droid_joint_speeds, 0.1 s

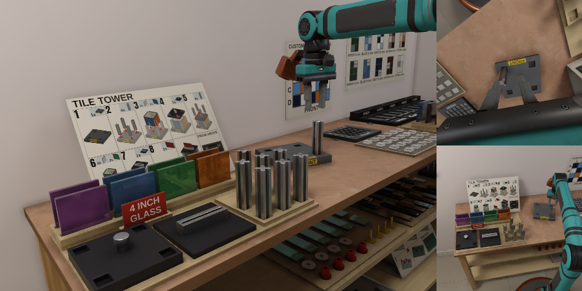R joints 1 -4 96 0 88 4, 618 -15 189, 0 0 -100, 9 100 0, 38. Base. Camera -189 709 371, 87 -42 -27, -45 -89 -5

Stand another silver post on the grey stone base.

[-0.47, -0.23, 0.21, -0.01, 0.01, 0.12, 0.66, 0.000, 0.000, 0.00]
